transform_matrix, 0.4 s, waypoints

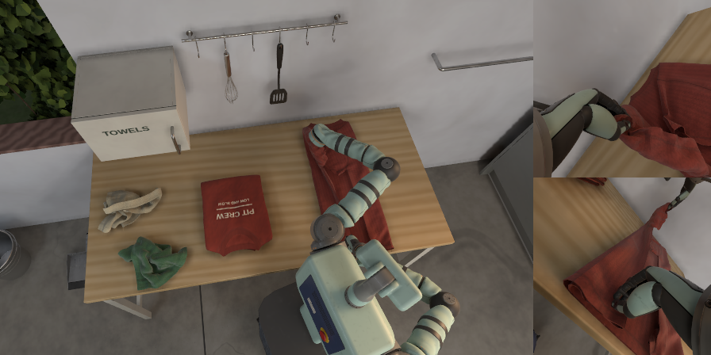R 227 219 817, 0 0 -100, 23 97 0, 0, tips 13 35 103, 17 47 105, 3 47 105. L 286 678 964, 0 0 -100, -40 -92 0, 0, tips 13 -38 101, 17 -49 105, 3 -47 103. Base. Camera -269 -76 2335, 18 43 -89, 92 -38 0
right matrix: -0.974 0.227 -0.002 0.227 0.227 0.974 -0.001 0.219 0.002 -0.001 -1.000 0.817; gripper: 0.000; thumb: 0.013 0.035 0.103; index: 0.017 0.047 0.105; middle: 0.003 0.047 0.105
left matrix: 0.918 -0.396 0.003 0.286 -0.396 -0.918 0.002 0.678 0.001 -0.003 -1.000 0.964; gripper: 0.000; thumb: 0.013 -0.038 0.101; index: 0.017 -0.049 0.105; middle: 0.003 -0.047 0.103
base: 0.000 0.000 0.000

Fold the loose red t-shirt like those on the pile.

right matrix: -0.974 0.227 -0.002 0.227 0.227 0.974 -0.001 0.219 0.002 -0.001 -1.000 0.816; gripper: 0.003; thumb: 0.013 0.032 0.104; index: 0.017 0.048 0.105
left matrix: 0.919 -0.395 0.001 0.258 -0.395 -0.919 0.002 0.683 0.000 -0.002 -1.000 0.956; thumb: 0.017 -0.064 0.086; index: 0.016 -0.025 0.093; middle: 0.004 -0.039 0.100
